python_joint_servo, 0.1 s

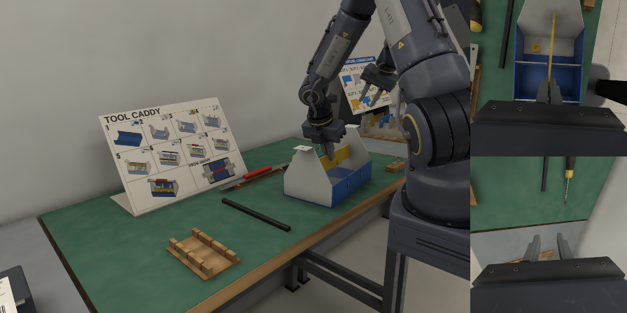R joints -57 47 -95 115 62 38 11, 480 -324 1068, 48 -14 -86, 86 23 45, 31. L joints -47 47 -35 110 51 37 72, 423 -12 952, 4 -41 -91, -100 -8 0, 2. Torso joints 575. Base. Camera -103 781 1253, 74 -60 -30, -65 -76 -6
right.servo_j([-0.998, 0.815, -1.654, 2.003, 1.082, 0.662, 0.195])
right.gripper.move(0.031)
left.servo_j([-0.812, 0.812, -0.617, 1.917, 0.884, 0.646, 1.262])
left.gripper.move(0.002)
torso.move(0.575)
base.move(0.000, 0.000, 0.000)

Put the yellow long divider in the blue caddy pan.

left.servo_j([-0.809, 0.810, -0.608, 1.935, 0.912, 0.611, 1.264])
left.gripper.move(0.000)
